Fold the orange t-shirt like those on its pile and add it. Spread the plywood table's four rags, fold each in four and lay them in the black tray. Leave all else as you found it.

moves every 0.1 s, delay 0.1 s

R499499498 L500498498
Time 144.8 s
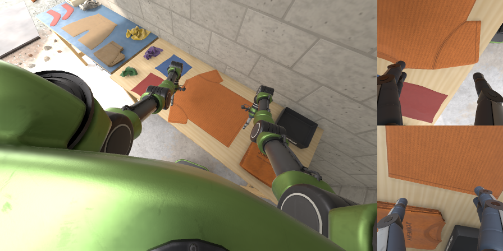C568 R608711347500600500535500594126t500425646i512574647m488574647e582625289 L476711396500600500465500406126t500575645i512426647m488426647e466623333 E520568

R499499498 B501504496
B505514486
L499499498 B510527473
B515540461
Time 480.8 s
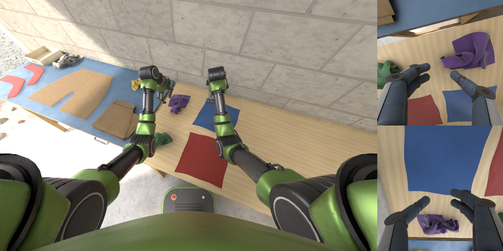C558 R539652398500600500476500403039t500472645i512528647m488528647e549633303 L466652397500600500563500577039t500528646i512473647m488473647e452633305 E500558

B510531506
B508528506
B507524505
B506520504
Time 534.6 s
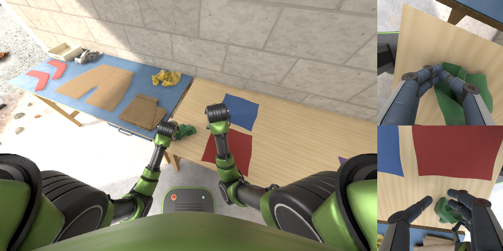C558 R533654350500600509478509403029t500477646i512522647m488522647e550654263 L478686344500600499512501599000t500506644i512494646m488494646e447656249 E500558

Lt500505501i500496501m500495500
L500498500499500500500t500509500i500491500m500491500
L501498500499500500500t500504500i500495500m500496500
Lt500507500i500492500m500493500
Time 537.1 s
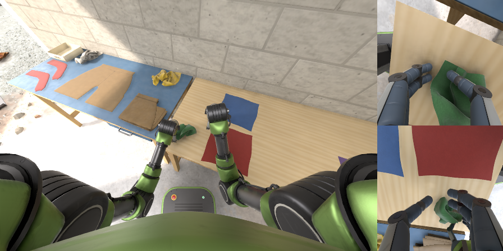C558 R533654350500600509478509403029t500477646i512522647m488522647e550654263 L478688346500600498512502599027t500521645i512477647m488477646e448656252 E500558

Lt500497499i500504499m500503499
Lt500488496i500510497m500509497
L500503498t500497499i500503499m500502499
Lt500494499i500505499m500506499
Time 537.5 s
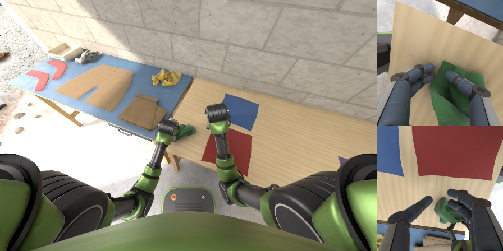C558 R533654350500600509478509403029t500477646i512522647m488522647e550654263 L478688346500600498512502599014t500514643i512484645m488483645e448655251 E500558

Lt500504502i500498501m500498501
Lt500497500i500504500m500503500
L500501499t500490496i500509497m500508497
Lt500486494i500513496m500512496
Lt500485493i500513495m500513495
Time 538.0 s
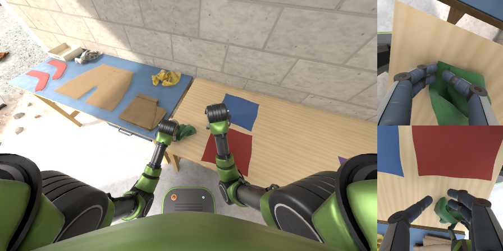C558 R533654350500600509478509403029t500477646i512522647m488522647e550654263 L478688346500600497512503599006t500510642i512488645m488486645e448655252 E500558

L500499500t500492497i500508498m500508498
Li500506498m500506499
Lt500512507i500493504m500494505
Lt500509505i500495503m500494503
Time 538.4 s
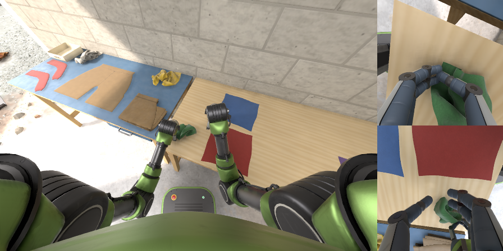C558 R533654350500600509478509403029t500477646i512522647m488522647e550654263 L478689346500600497512503599000t500502639i512495643m488494643e448655252 E500558

Lt500501502i500501501m500500501
Lt500501503i500502502m500502502
L500501500m500502501
Lt500500502i500503501m500503501
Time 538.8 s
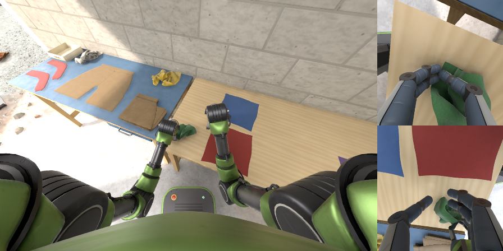C558 R533654350500600509478509403029t500477646i512522647m488522647e550654263 L478688346500600497512503599000t500506644i512493646m488492646e448655252 E500558

Lt500498501i500505500m500505500
Lt500497501
Li500505500m500505500
Li500503499m500503499
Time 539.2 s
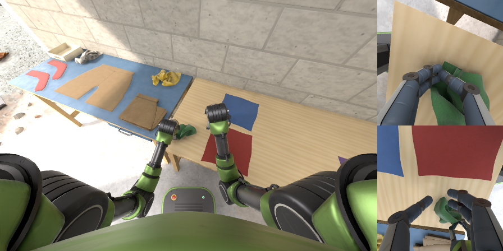C558 R533654350500600509478509403029t500477646i512522647m488522647e550654263 L478688347500600498512502599000t500504645i512495647m488495647e448655252 E500558

Lt500490495i500510495m500510495
Lt500481489i500518491m500517491
Lt500476485i500522488m500521489
Lt500478486i500520489
hold
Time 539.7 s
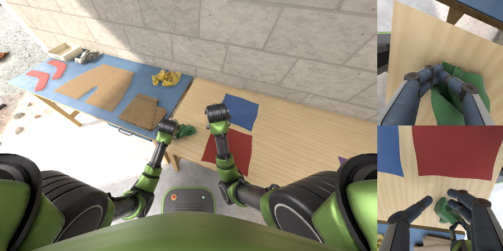C558 R533654350500600509478509403029t500477646i512522647m488522647e550654263 L478688346500600497512503599000t500501644i512498646m488498646e448655252 E500558

hold
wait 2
L500498500500496500500t500481488
L499494500500492500500i500518490m500517490
L499489501501487500500t500488492i500512493m500511493
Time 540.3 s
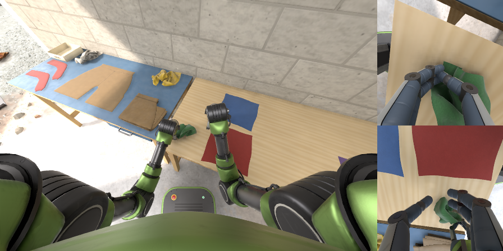C558 R533654350500600509478509403029t500477646i512522647m488522647e550654263 L478688346500600497511503599000t500500643i512499646m488499646e448655252 E500558

L499484502502482500500t500499499i500502498m500502498
L499484503502479500500t500511502i500490501m500490501
L498487503501477500500t500508502i500494501m500494501
L498490503500477500500t500512502i500490501m500490501
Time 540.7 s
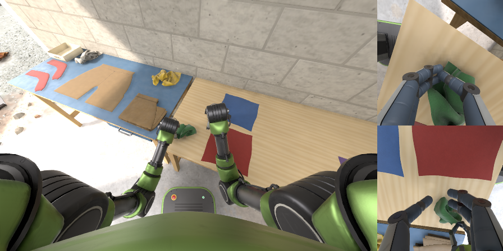C558 R533654350500600509478509403029t500477646i512522647m488522647e550654263 L478684347500600499489501599000t500507644i512493646m488493646e449655255 E500558

L497491504500477500500t500506501i500495500m500495500
L497492505500477500500t500506501i500493500m500494500
L497492505500477500500i500496500
L497493504500476500500t500504500i500495500m500495500
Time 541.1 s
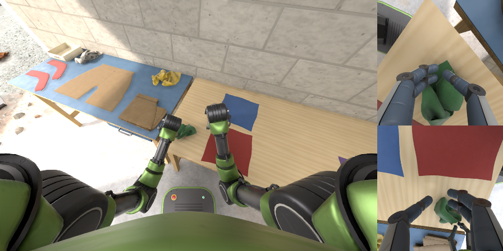C558 R533654350500600509478509403029t500477646i512522647m488522647e550654263 L477681349501600498467502594009t500514646i512487647m488488646e451655257 E500558

L498493504500476500500t500504500m500496500
L498495504500476500500i500497500m500496500
L498497504500477500500t500504500i500496500m500496500
L499498504500477500500i500497500
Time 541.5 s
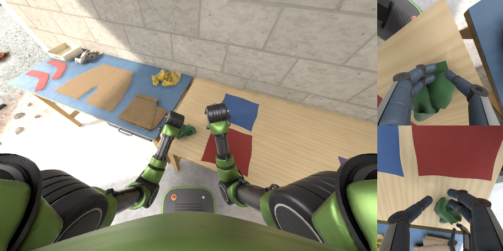C558 R533654350500600509478509403029t500477646i512522647m488522647e550654263 L476680350502600499444502583018t500518646i512483647m488483646e453654261 E500558

L499499503499477500500t500503500i500497500m500497500
L499500503499477500500i500498500
L499501503499477500500t500503500i500497500m500497500
L499502503500477500500t500502500m500498500
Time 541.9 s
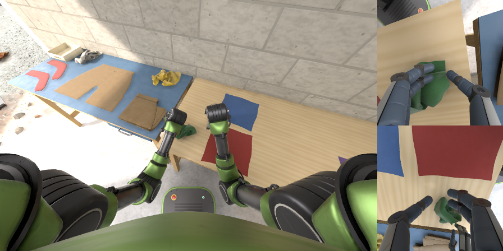C558 R533654350500600509478509403029t500477646i512522647m488522647e550654263 L476680351502600498425503566024t500521646i512480647m488480646e455653266 E500558

L500502503500477500500t500502500i500498500m500498500
L500503502500480500500
L500502502500484499500
hold
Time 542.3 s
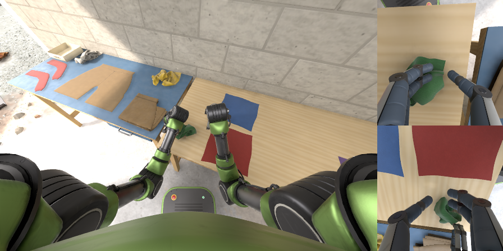C558 R533654350500600509478509403029t500477646i512522647m488522647e550654263 L476681352503600499412503547029t500523646i512478647m488478647e457652270 E500558

L499501500500495500500
L500500499500498500500
hold
hold
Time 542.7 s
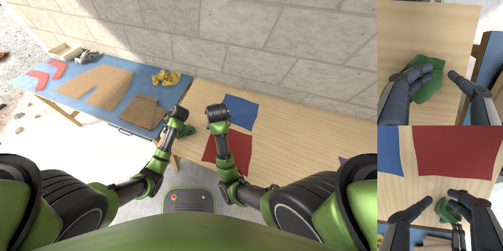C558 R533654350500600509478509403029t500477646i512522647m488522647e550654263 L476681353503600499409503541029t500524646i512478647m488478647e457651271 E500558

hold
L500502499500502500500
L499505498500504500500
L499509497500506500500
L499512497500508500500
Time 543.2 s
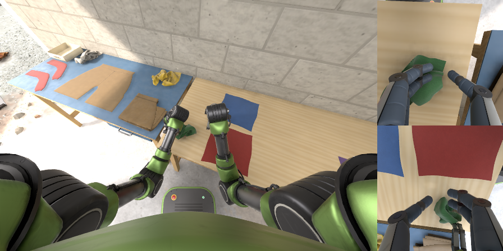C558 R533654350500600509478509403029t500477646i512522647m488522647e550654263 L476682352503600499410503543029t500524646i512478647m488477647e457651270 E500558

L499514496500509500500
L499514496500510500500
L499512497500509500500
L499510497500507500500
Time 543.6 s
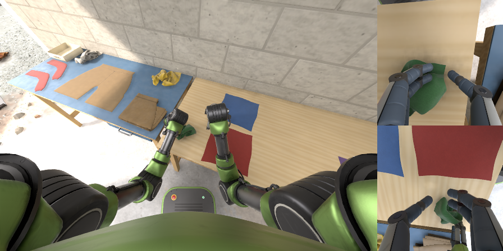C558 R533654350500600509478509403029t500477646i512522647m488522647e550654263 L475686352503600498414504552029t500524646i512478647m488478646e456652268 E500558

L499507498500505500500
hold
hold
Lt500501500
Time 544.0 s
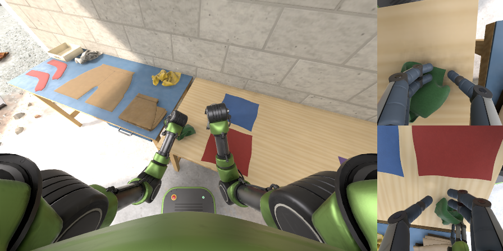C558 R533654350500600509478509403029t500477646i512522647m488522647e550654263 L475688352503600498417503556028t500523645i512478647m488478646e455653266 E500558

hold
Lm500499500
hold
Lt500496499i500504499m500503500
Lt500490497i500508497m500507498
Lt500484495i500512496m500512497
Lt500486495i500511497m500511497
L500500499t500507503i500495502m500496502
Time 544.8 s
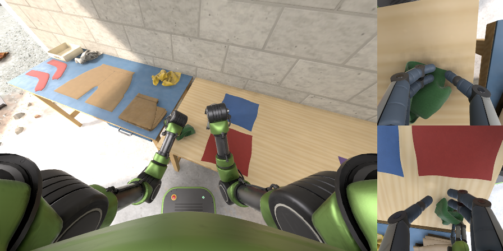C558 R533654350500600509478509403029t500477646i512522647m488522647e550654263 L475688351503600498417504556009t500512642i512486644m488485644e455653266 E500558

Lt500507504i500495503m500495503
Lt500504503i500497502m500498502
L501501498t500495499i500505499m500503500
Lt500489496i500509497m500508498
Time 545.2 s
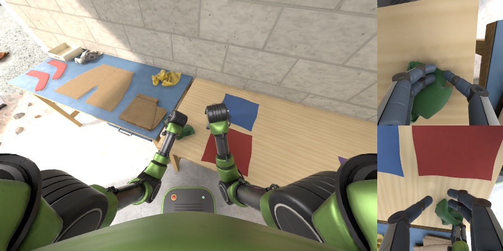C558 R533654350500600509478509403029t500477646i512522647m488522647e550654263 L475688351503600498417504556014t500515644i512484646m488484645e455653266 E500558

Lt500483492i500514495m500513495
hold
Lt500489495i500510496m500511496
Lt500494498i500507498m500507498
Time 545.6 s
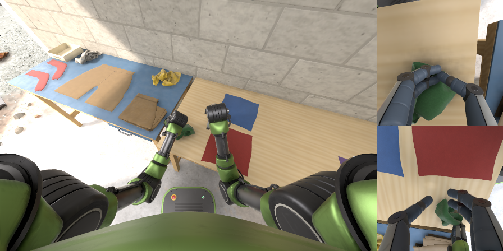C558 R533654350500600509478509403029t500477646i512522647m488522647e550654263 L475689351503600498417504556000t500502639i512494642m488494642e455653266 E500558

L501499499t500491496i500509497m500509497
Lt500490495i500510496m500509496
Lt500489495i500511496m500510496
Lm500510496
L500500498i500511495m500511496
Lt500488493i500512494
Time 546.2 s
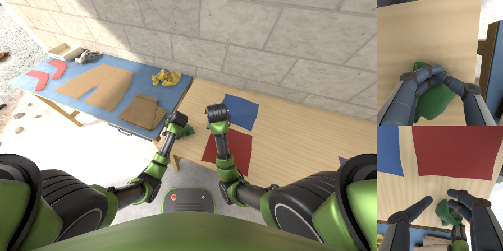C558 R533654350500600509478509403029t500477646i512522647m488522647e550654263 L476688351503600498417504556000t500500640i512496644m488496643e455653266 E500558

Lm500512495
L500500499
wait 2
L500498499
L500495499
L500491500500501500500
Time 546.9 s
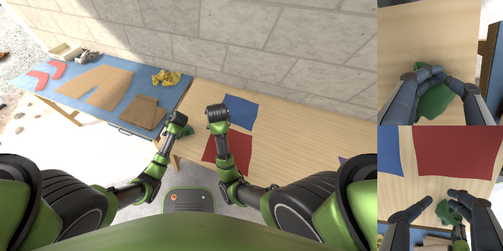C558 R533654350500600509478509403029t500477646i512522647m488522647e550654263 L476688351503600498417504556000t500500640i512497643m488497643e455653265 E500558

L500487500500502500500
L500485500
L500485500501502500500
L499487499t500506506i500499503m500499503
